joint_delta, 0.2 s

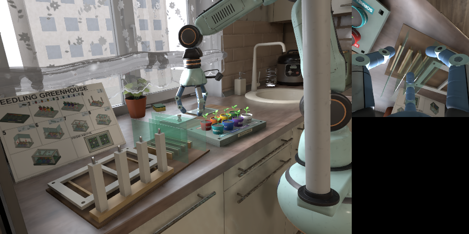R joints -31 2 111 -3 63 -61, 339 196 175, -1 -1 -100, -6 100 -1, 64, tips 0 -40 146, 35 20 147, -35 20 146. Torso joints 304. Base. Camera -237 797 397, 72 -63 -28, -67 -74 -7

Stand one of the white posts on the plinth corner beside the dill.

R501499501501500499501t500499500i501500500m500500500 B499514500
